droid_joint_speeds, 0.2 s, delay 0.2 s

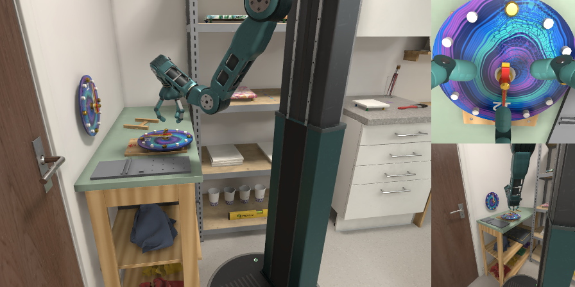R joints 61 26 94 -39 -103 -121, 238 -420 981, 0 0 -100, 70 71 0, 60, tips 0 -37 144, 33 19 146, -34 19 146. Torso joints 772. Base. Camera 582 684 1330, -41 -83 -38, -89 45 0

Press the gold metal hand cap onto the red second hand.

[0.09, -0.03, 0.29, 0.01, -0.09, -0.31, 0.23, 0.000, -0.067, 0.005, 0.049, 0.030, 0.001, -0.052, 0.027, -0.002, 0.000, 0.000, 0.000, 0.00]
